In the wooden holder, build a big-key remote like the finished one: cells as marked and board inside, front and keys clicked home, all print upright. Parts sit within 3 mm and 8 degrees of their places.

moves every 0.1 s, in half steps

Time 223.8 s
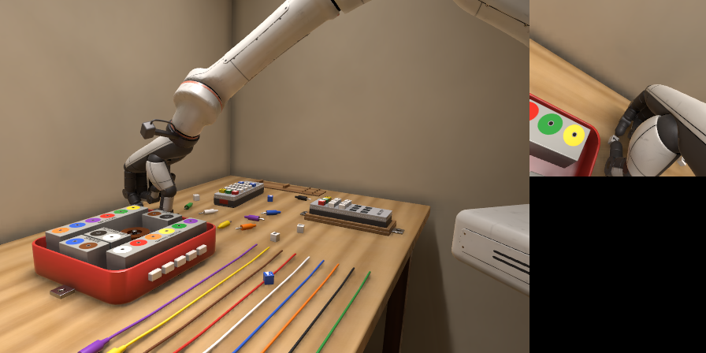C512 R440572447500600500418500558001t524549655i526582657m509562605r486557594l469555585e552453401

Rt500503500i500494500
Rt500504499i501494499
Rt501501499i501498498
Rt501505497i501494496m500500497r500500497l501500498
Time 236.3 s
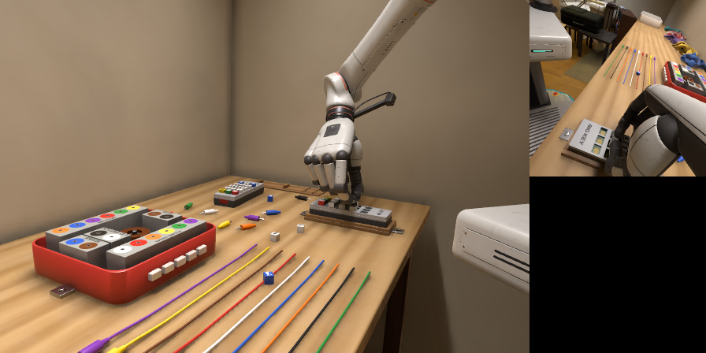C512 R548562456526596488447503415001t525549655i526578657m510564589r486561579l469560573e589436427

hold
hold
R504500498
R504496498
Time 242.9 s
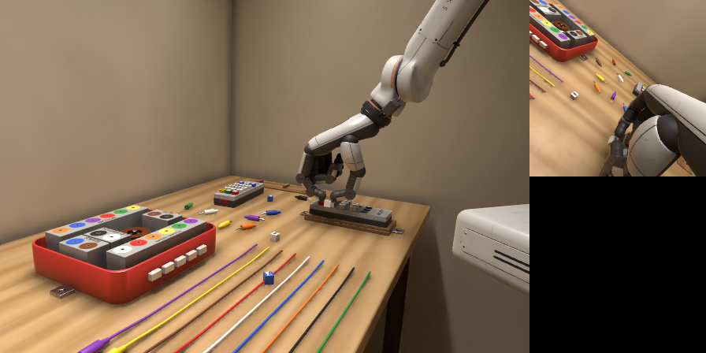C512 R536559452499600498409500540000t524550655i526579657m509561597r486557586l470557578e608414394

R592494552494526496500m500500496r500501496l500501497
R572504540496520496500
R548508526498512498500m500501496r500501496l500501497
R526508512500506498500
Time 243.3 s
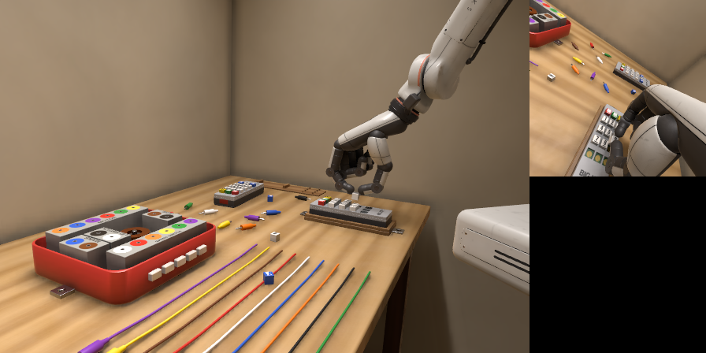C512 R551559460499600494416502554000t524550655i526579657m509562592r486558582l469558575e613413395

R510506504
Rt502511495i502490495m500502498r499502499l500501498
Rt502507496i501494497m500502498r499502499
Rt501506497i500495498r499502499
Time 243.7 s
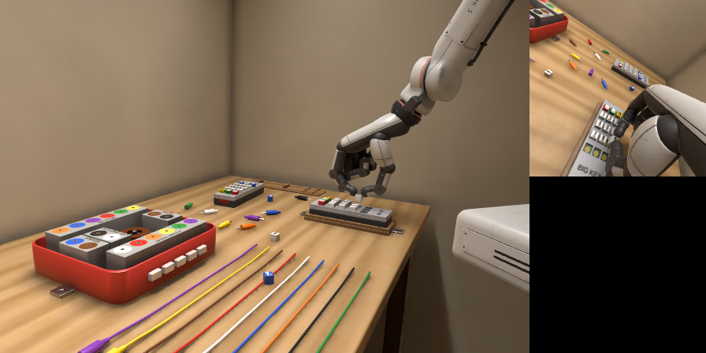C512 R553560461499600494416503554000t524550655i527579657m509564589r486560580l469559572e613413395

Rr500502499
hold
R500504498502504496500
R500508500502508492500
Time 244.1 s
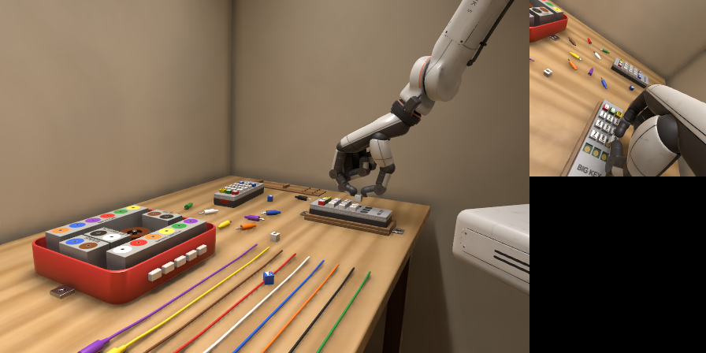C512 R553560461501600495417503556000t524550655i526579658m509564589r486561579l469560572e613413395

R500510500502508492500t501507497i501494497
R502508500502506496500t501508496i501493496
R502506498
R502504500
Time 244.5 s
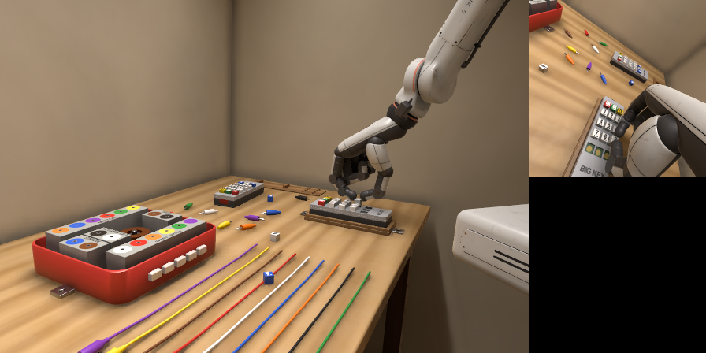C512 R553562461504600496420506559000t524550655i526579657m509564589r486561579l469560572e611413395

R502504500
R502504500
hold
hold
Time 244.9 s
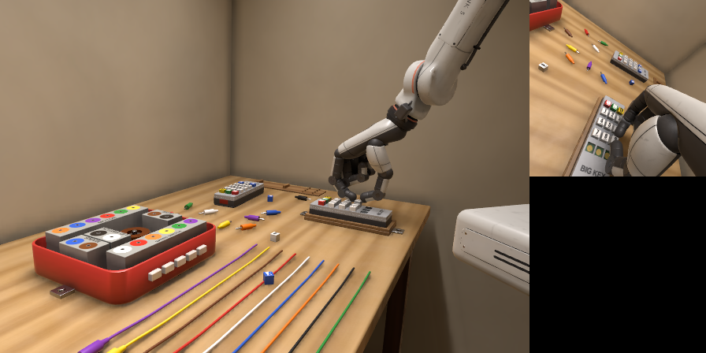C512 R553563461504600496420506559000t524550655i526579657m509564589r486561579l469560572e611414396

Rt502510496i502492496
Rt501507497i501494497
Rt500502499i500499499
R500502498t500499500i500501500
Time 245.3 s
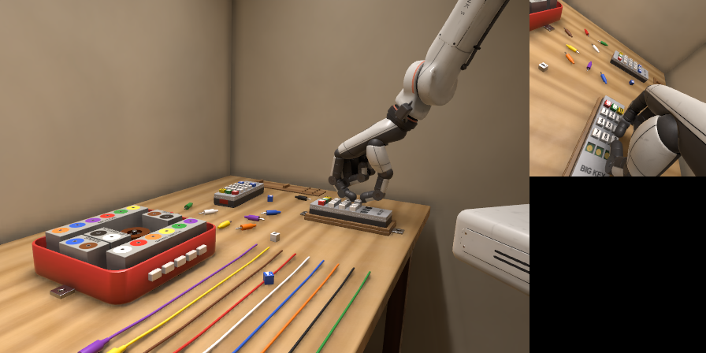C512 R553563461504600496420506559000t524550655i526579657m509564589r486561579l469560572e611414396

R500500498t500498500i500502500
R502496500t500497500i499503501
R502492500t500497500i499504501
R502490500t500494500i499509500m500499504r500499502l500499502
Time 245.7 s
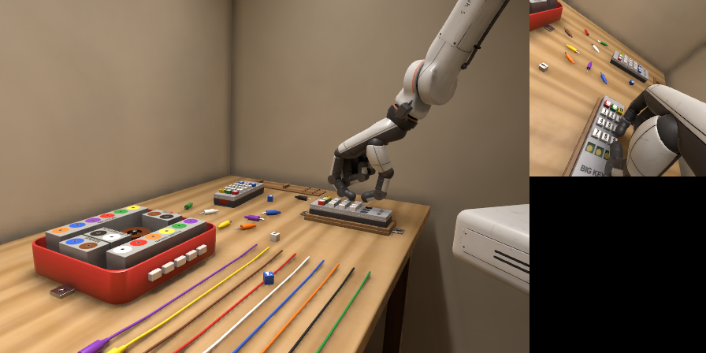C512 R553563461504600496420506559004t524547655i525582657m509564589r486561579l469560572e611413396

R500488500i499508499m500499508r500495505l501497507
R496490504t500497500m500499508r500499507l501498505
R480494518498504498500m500500509r500499505l501498508
R468498530498510496500m500499508r499502506
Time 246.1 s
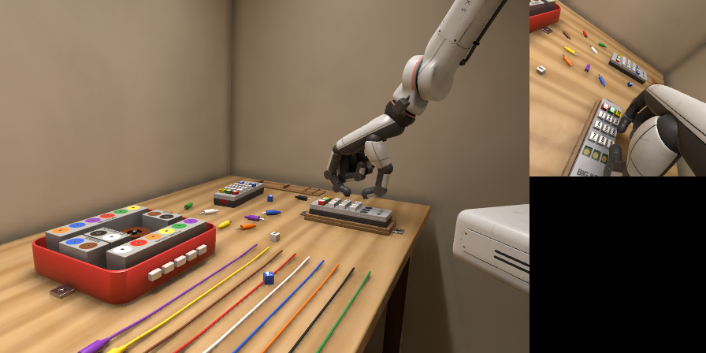C512 R552561462504600496420506559012t524543655i525590656m509563597r486558585l469557577e611413396

R464500530498510496500m500500503r499501505l501499506
R466498524498510498500m500500503r500500503l500500503
R466496524498510498500m500500503r500500503l501500502
R466494524498510498500m500500503r500499502
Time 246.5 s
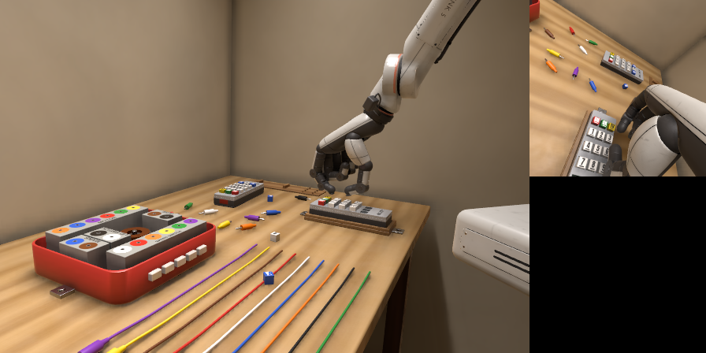C512 R543561469507599492425510566012t524543655i525590656m509562603r486559591l469556584e606416400

R466496522498510498500m500499502
R466496516500512498500r500499501
R466496508500512500500r500499501
R468496500500512500500r500499501
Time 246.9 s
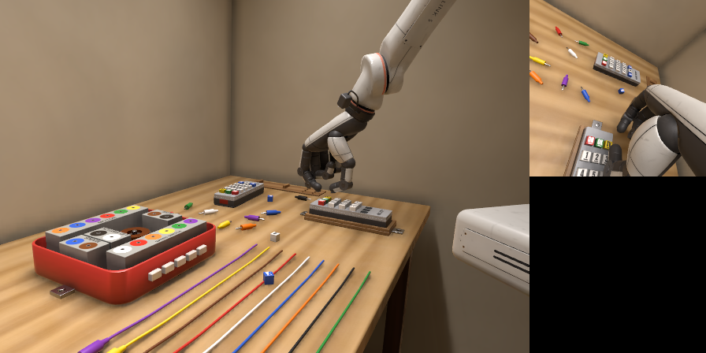C512 R536561472508599490431513571011t524543655i525590656m509561605r486558593l470556584e601418403

R470498498500512500500r500499501
R468498498500512500500
R470498500498514500500
R470498500498514498500
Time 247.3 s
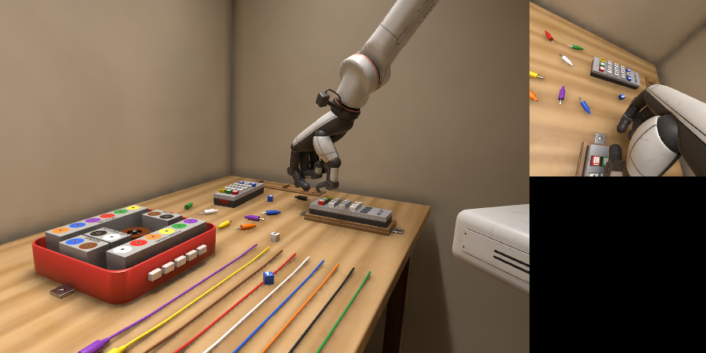C512 R528561472508599488438514578011t524543655i525590656m509561605r486557594l470556584e597419404

R468498498500512498500
R460498488500516500500
R452498476498522500500
R446496472500524500500
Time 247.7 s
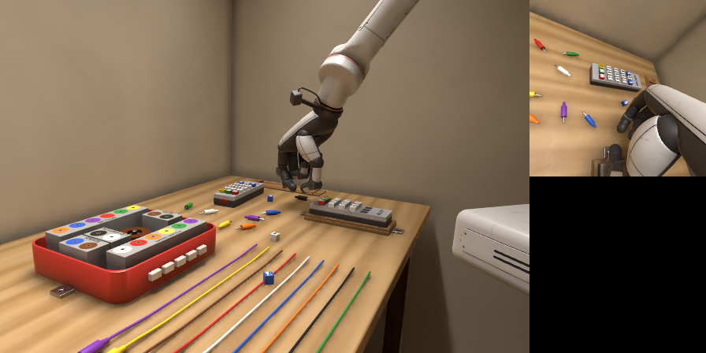C512 R519561470507599486449516585011t524543655i525590656m509561605r486557594l470556584e592421403

R444498468500526500500
R434498444498534500500
R424498420500544500500
R426498400502550500500
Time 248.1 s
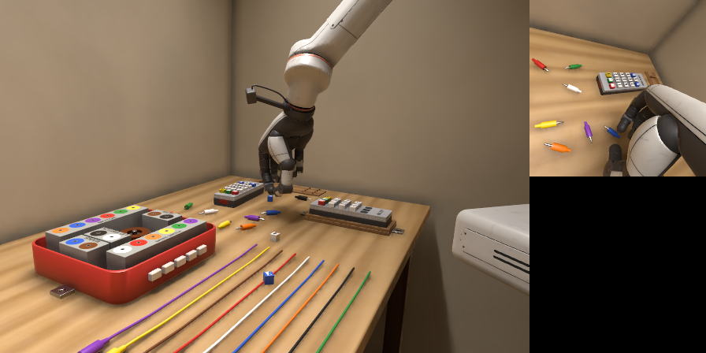C512 R504561458504599484473516595011t524543655i525590656m509561605r486557594l470556584e583424398

R440498390502552500500
R456498384500554500500
R468498376500558500500
R484500374502564500500
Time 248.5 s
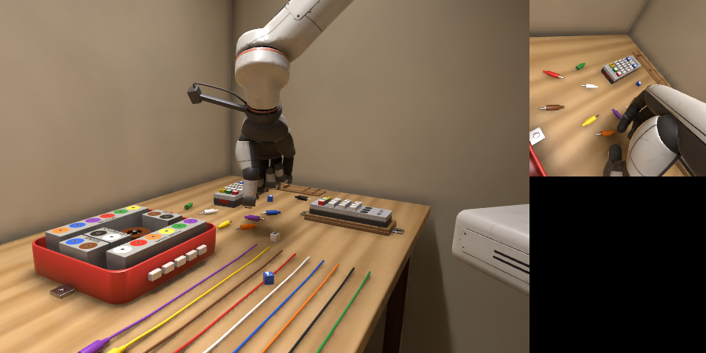C512 R493561433497599487514514598011t524543655i525590656m509561605r486557594l470556584e573427388

R496502372504570498500
R512502374504574494500
R524502376502580494500
R532510382502582492500
